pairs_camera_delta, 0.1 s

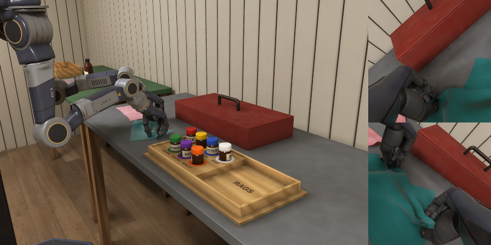R -117 40 1347, 0 92 38, 83 -22 52, 21, tips 15 25 125, 21 58 126, 4 63 125, -13 60 122, -28 65 109. L -120 -13 1508, 8 97 25, -93 16 -34, 7, tips 15 -28 125, 21 -51 126, 4 -49 126, -13 -47 122, -28 -50 109. Base. Camera 474, -4 -95 -32

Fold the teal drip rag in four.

R: position x=+1 y=+2 z=+1 rotation rx=+0.1 ry=+0.0 rz=-0.1 grip=-12 thumb thumb_x=+0 thumb_y=+8 thumb_z=-1 index index_x=+0 index_y=-7 index_z=-1 middle middle_x=+0 middle_y=-5 middle_z=+0 ring ring_x=+0 ring_y=-6 ring_z=+0 little little_x=+0 little_y=-6 little_z=+0 | L: position x=-1 y=+6 z=+2 rotation rx=+0.0 ry=-0.1 rz=+0.3 grip=-6 thumb thumb_x=+1 thumb_y=-14 thumb_z=-3 index index_x=-1 index_y=+7 index_z=-2 middle middle_x=+1 middle_y=+3 middle_z=-2 ring ring_x=+0 ring_y=-1 ring_z=+0 little little_x=+0 little_y=+1 little_z=+0 | base forward=+0 left=+0 turn_left=+0.0
